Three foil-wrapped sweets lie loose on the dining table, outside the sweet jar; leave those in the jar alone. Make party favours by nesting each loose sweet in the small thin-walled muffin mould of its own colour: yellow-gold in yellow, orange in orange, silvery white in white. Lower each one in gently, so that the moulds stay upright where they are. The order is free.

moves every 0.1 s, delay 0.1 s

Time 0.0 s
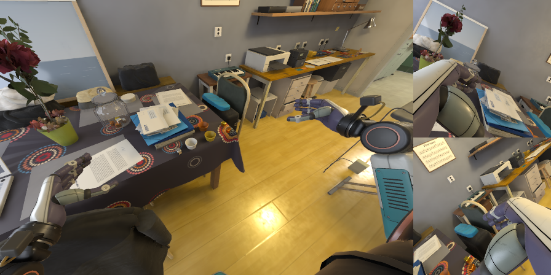C544 R574563349424537553556496583093t515490622i521603619m504605623r487605619l472601598e597596236 L427578299550530581577528443093t515510622i521397619m504395623r487394619l472399598e430601170

hold
Rm500499500
Ri498500500m500485501r500493502l500498501
Ri496500500m500461494r500464501l501481507
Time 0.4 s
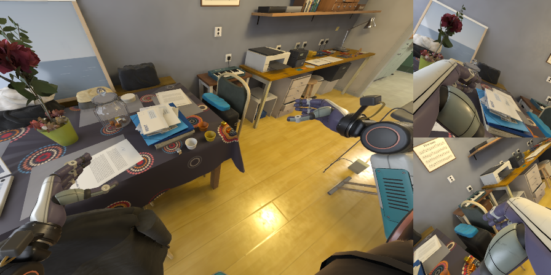C544 R574563349424537553556496583093t515490622i521603619m504604623r487605619l472601598e597596236 L427578299550530581577527443093t515510622i521397619m504395623r487394619l472399598e430601170

Ri495500500m501442477r501441485l504457503
Rm502447465r503438464l509439482
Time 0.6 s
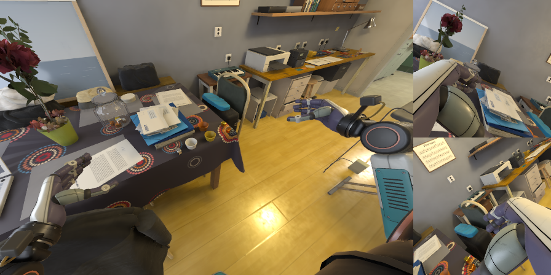C544 R574563349424537553556496583087t515490622i519603619m504580622r487585623l472592603e597596236 L427578299550530581577528443093t515510622i521397619m504395623r487394619l472399598e430601170

Rm502468470r505459461l509450468
Ri499500500r503483471
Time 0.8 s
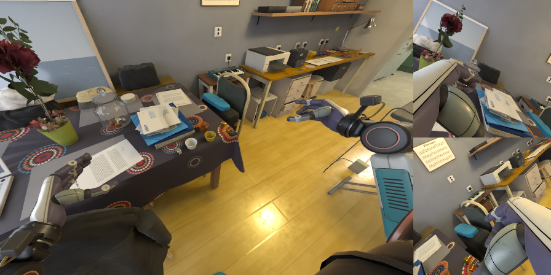C544 R574563349424537553556496583068t515490622i516603619m505543599r490541600l477549597e597596236 L427578299550530581577527443093t515510622i521397619m504395623r487394619l472399598e430601170

Rm501497493r501497489l503492483
Rr500499495l502498494
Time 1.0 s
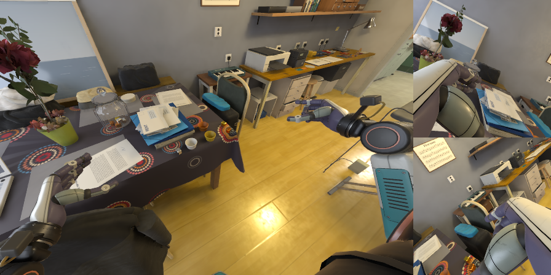C544 R574563349424537553556496583065t515490622i516603619m506537589r491532582l481534575e597596236 L427578299550530581577528443093t515510622i521397619m504395623r487394619l472399598e430601170

R498502502500502500500t500504500i500497501r500499497l501499497
R494506504499504500500t500508500i500494502r500499497
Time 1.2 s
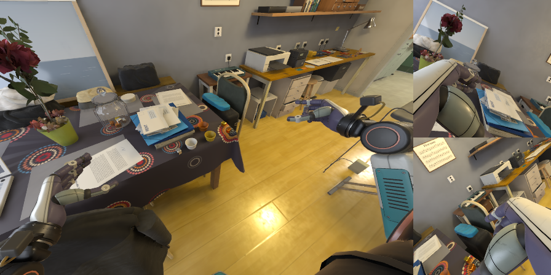C544 R574563349424537553556496583065t515490622i516603619m506537587r491532581l482533572e597596236 L427578299550530581577528443093t515510622i521397619m504395623r487394619l472398598e430601170

R487513508497508499500t500510500i499491503
R482520513496512499500t500511500i499490503
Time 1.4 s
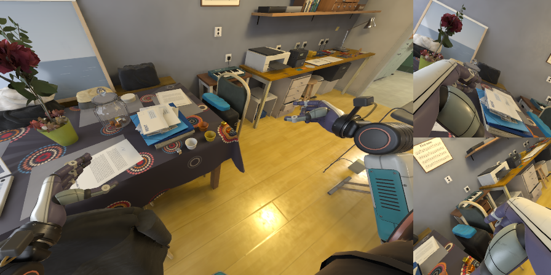C544 R573565351426538556559497581058t515495622i516599620m506537587r491532579l481532571e595597237 L427578299550530581577528443093t515510622i521397619m504395623r487394619l472398598e429601170

R477525517495515499500t500511500i499489502
R473530521495516499500t500512500i500489502
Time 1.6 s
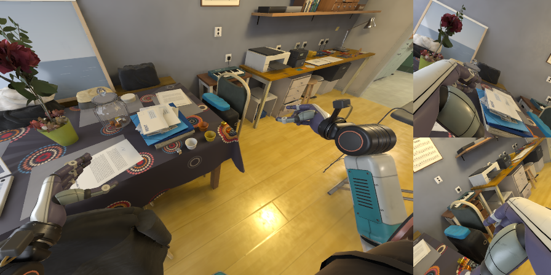C544 R568571354432540562567499574048t515502622i515593621m506537587r491532579l481532571e590600239 L427578299549530581577528443093t515510622i521397619m504395623r487394619l472399598e430602170

R471532522495516499500t500510500i500489501
R470533523495517499500t500507500i500490501e444520520
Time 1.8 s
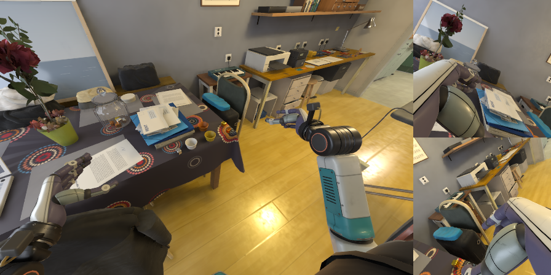C544 R562577359440543568575501566038t515509622i515586623m506537587r491532579l481532571e580606243 L427578299549530582577528443093t515510622i521397619m504395623r487394619l472398598e430602170

R470533523495517499500t500506500e458511519
R470532523494516498500i500495500e474505519
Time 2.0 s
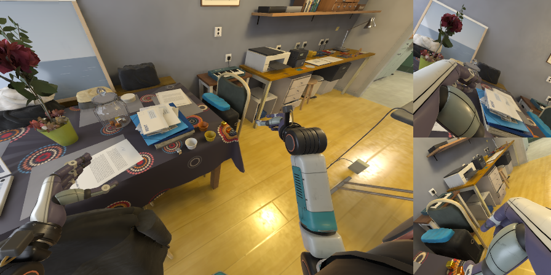C544 R556585365449546573583504556031t515513622i515580623m506537587r491532579l481532571e568610247 L427578299549530582577527443093t515510622i521397619m504395623r487394619l472399598e430601170

R471532523494516498500t500505500i500500499e483501522
R471533523495516499500t500499500i500501500e486499526
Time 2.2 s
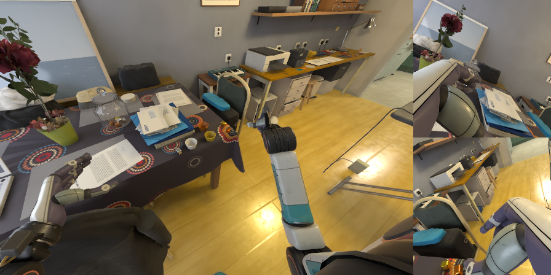C544 R550592370458550576589505545026t515516622i515577623m506537587r491532579l481532571e562611252 L427578299549530582577528443093t515510622i521397619m504395623r487394619l472399598e430602170

R471533523495516499500t500501500i500499500e488497531
R471533524495516498500t500501500e488494536
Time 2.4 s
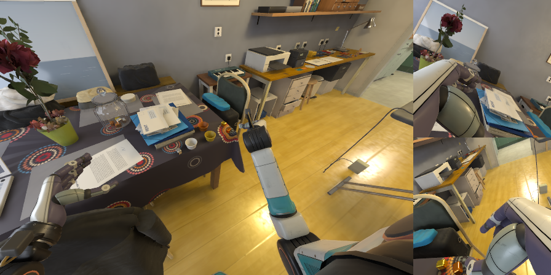C544 R544600375468553579594506534026t515517622i515579623m506537587r491532579l481532571e559611257 L427578299549530582577527443093t515510622i521397619m504395623r487394619l472399598e430601170

R472531523495516498500t500502499i500497500e484492539
R472530522495516499500t501519495i502481497m500499497r500499496l501500497e479490539
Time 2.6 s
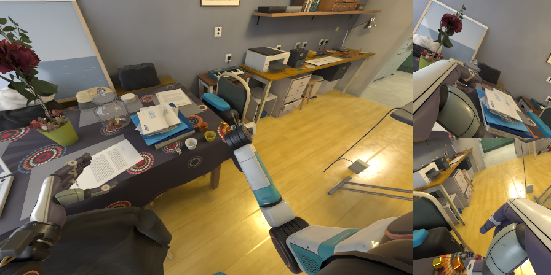C544 R537607380479556580597505522025t515517622i515577623m506537587r491532579l481532571e556610265 L427578299549530582577527443093t515510622i521397619m504395623r487394619l472398598e430602170

R475526519495516500500t500501500i500499500m499500500r500500499l501500500e477487538
R480521516495515500500m500500501e476486535
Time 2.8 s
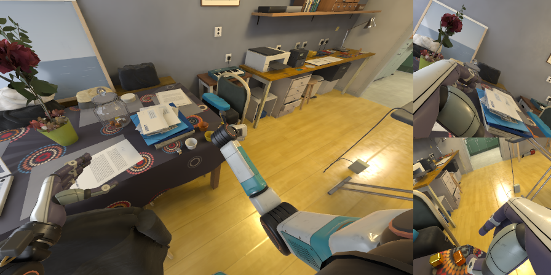C544 R532614385489559580599505510012t515525620i516568622m506536586r491531577l482532569e552608273 L427578299549530582577527443093t515510622i521397619m504395623r487394619l472399598e430602170

R486515512495512499500i499510501r500500501e478488526
R490510508497508499500e482491517
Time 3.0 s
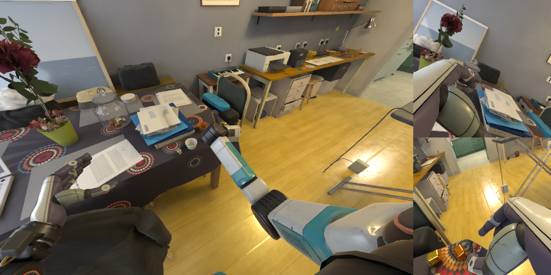C544 R528618388498562579600505499019t515521622i515573623m506536587r491532578l482532570e546605281 L427578299549530581577527443093t515510622i521397619m504395623r487394619l472399598e430601170

R494506504498504500500t500499500
hold
